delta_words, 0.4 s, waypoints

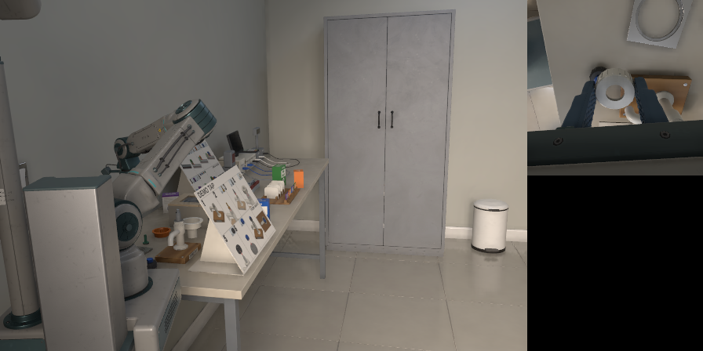R -447 481 1600, 0 100 -1, 13 1 99, 41. Base. Camera 654, -1 22 97, 100 4 0

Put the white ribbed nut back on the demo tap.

R right 70 up 21 away 42 ccw 50 tipleft 1 close 11
